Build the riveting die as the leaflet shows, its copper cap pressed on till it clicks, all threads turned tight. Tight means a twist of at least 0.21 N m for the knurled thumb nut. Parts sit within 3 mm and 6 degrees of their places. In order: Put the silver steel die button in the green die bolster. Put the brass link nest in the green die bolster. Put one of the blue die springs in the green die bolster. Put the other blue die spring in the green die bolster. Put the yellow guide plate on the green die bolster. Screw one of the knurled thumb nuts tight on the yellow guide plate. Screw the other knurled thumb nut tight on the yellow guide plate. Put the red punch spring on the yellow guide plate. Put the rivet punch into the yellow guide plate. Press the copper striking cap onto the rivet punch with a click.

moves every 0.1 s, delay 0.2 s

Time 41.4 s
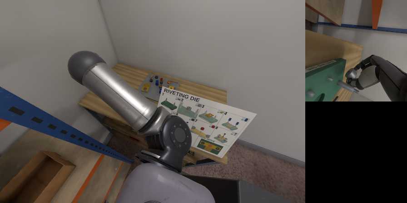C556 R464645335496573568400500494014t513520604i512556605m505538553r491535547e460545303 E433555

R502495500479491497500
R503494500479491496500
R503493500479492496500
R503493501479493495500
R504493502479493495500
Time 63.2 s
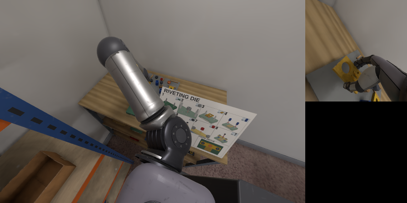C556 R488642387500600500527500596051t513508604i520571606m505572605r492536547e474542316 E433555

R499497492500523500500
R499498491500522499500
R499498489500522499500
R499498487500523500500
R499497486500523500500
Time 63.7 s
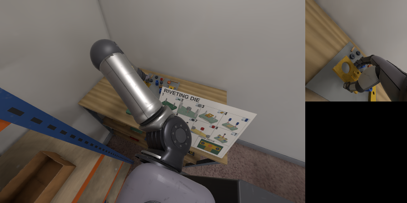C556 R488642385500600500556500583051t513508604i520571606m505572605r492536547e471543314 E433555

R499498484500523500500
R499498482500523500500e495501496
R499498480500523500500e496500496
R500498479500523500500e496500496
R500498477500522500500e495500495
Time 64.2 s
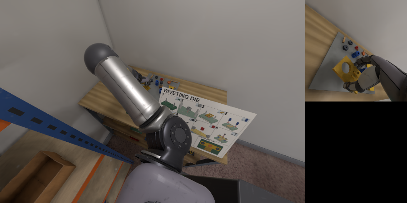C556 R487642378500600500582500558051t513508604i520571606m505572605r492536547e467544311 E433555

R499498475500522500500e495500495
R499498474500522500500e495499494
R499498472500523500500e496499495
R499498471500523500500
R498498468500523500500
